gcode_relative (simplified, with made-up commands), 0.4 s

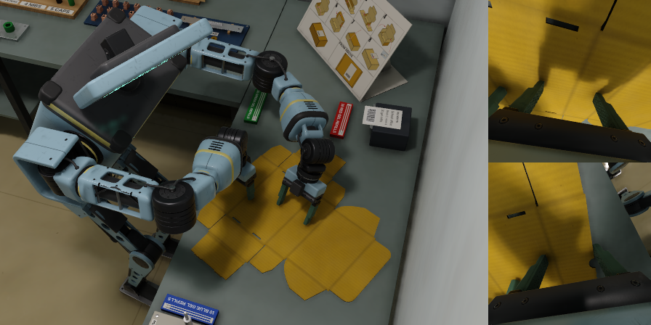R 417 27 815, 6 -2 -100, -95 32 -6, 82. L 595 13 818, -14 -42 -90, 95 -32 0, 89. Base. Camera 890 -834 2229, -28 54 -80, 91 41 -4

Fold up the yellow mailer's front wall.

T1 G91 G1 X2.7 Y-0.7 Z6.7 A-1.0 B-1.8 C0.2 S80.0
T2 G91 G1 X0.0 Y0.0 Z0.0 A0.0 B0.0 C0.0 S90.0
